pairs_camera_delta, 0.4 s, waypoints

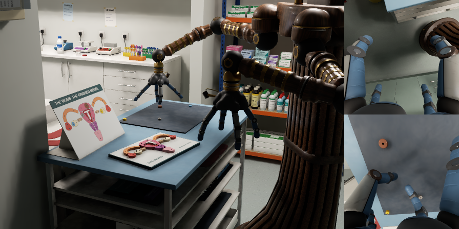R -85 -87 2692, 0 96 28, 24 28 -93, 36, tips 0 -28 179, 146 0 157, 0 28 179, -146 0 157. L 216 80 1626, -1 96 28, -16 -28 95, 195, tips 0 110 179, 110 0 179, 0 -110 179, -110 0 179. Base. Camera 774, 1 -96 -29

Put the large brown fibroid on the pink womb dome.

R: position x=+3 y=-14 z=+121 rotation rx=-0.1 ry=+24.1 rz=+7.2 grip=-1 thumb thumb_x=+0 thumb_y=+0 thumb_z=+0 index index_x=+0 index_y=+0 index_z=+0 middle middle_x=+0 middle_y=+0 middle_z=-1 ring ring_x=+0 ring_y=+0 ring_z=+0 | L: position x=+0 y=+0 z=+1 | base forward=+0 left=+0 turn_left=+0.0
